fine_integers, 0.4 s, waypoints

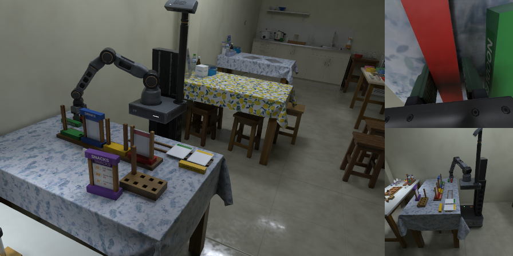R 335 -409 21, 0 0 -100, 100 -2 0, 39. Base. Camera 1617 1017 839, -83 -36 -42, -43 90 8
33521,-40896,2067,-22380,-21984,-3,3894,0,0,0

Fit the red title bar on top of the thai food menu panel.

33510,-40895,2148,-22402,-21951,11,0,0,0,1
